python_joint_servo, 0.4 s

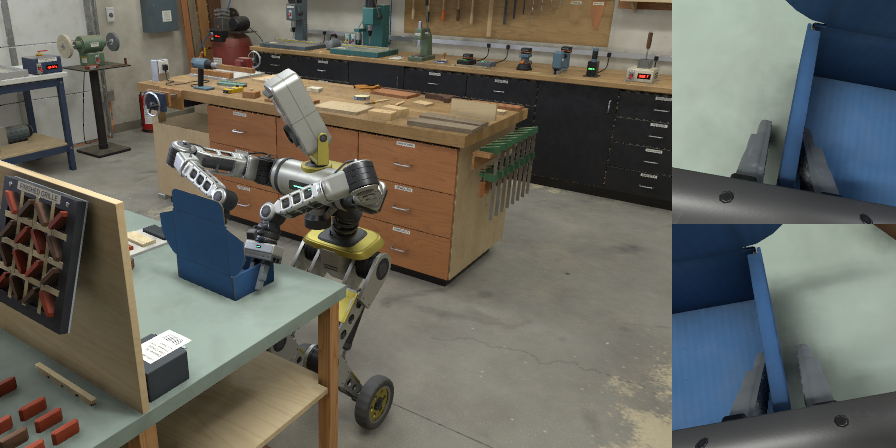R joints 110 33 -110 117 -111 78 -94, 471 -118 821, 51 -11 -85, 0 -99 13, 26. L joints 124 27 -127 117 -105 63 -91, 473 123 821, 52 10 -85, -1 -99 -12, 26. Torso joints 234. Base. Camera 1608 1257 1650, -74 -56 -37, -60 80 1
right.servo_j([1.924, 0.567, -1.925, 2.041, -1.933, 1.359, -1.643])
right.gripper.move(0.026)
left.servo_j([2.173, 0.471, -2.213, 2.048, -1.828, 1.103, -1.584])
left.gripper.move(0.026)
torso.move(0.234)
base.move(0.000, 0.000, 0.000)

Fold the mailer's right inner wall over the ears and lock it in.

right.servo_j([1.953, 0.619, -1.876, 2.065, -1.902, 1.332, -1.647])
right.gripper.move(0.033)
left.servo_j([2.196, 0.513, -2.191, 2.071, -1.826, 1.088, -1.571])
left.gripper.move(0.033)
torso.move(0.232)
